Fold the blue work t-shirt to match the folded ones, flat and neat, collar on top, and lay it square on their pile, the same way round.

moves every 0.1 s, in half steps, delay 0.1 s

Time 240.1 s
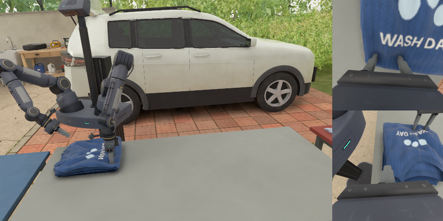C522 R349660560574567506513494401000e265561587 L419677519499600500486500599058e443552554

hold
hold
L499498503500500500497
hold
hold
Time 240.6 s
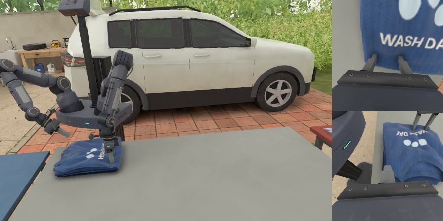C522 R349660560574567506513494401000e265561587 L419677519500600500486500599061e442552554

L501500502500500500508
hold
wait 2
L499492503
L499484503
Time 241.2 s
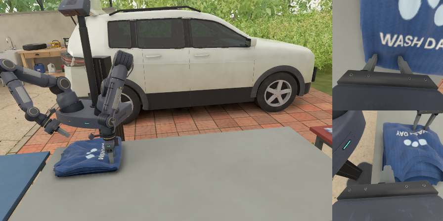C522 R349660560574567506513494401000e265561587 L419677519500600500486500599059e442552554

L499474503
L501468502
L500464500
L498460501
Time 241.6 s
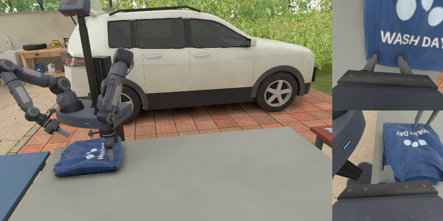C522 R349660560574567506513494401000e265561587 L420672519500600500486500599059e443549557

L499462503
L500468506
L497474516
L496478531
